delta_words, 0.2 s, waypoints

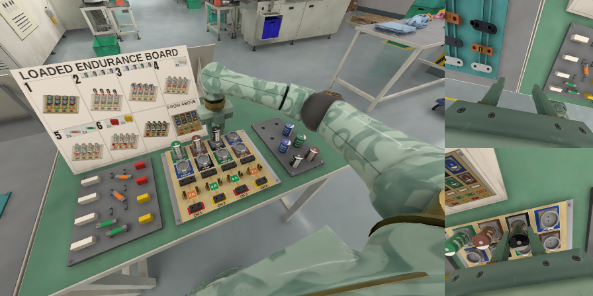R -25 432 443, 0 100 0, 92 0 39, 34. L -534 331 70, 0 100 0, 92 0 40, 58. Base. Head -23 50. Camera 494, 0 76 65, 100 0 0

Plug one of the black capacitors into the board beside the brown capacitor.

R left 1 down 4 away 1 tipaway 0 close 10 B500500500 E500500
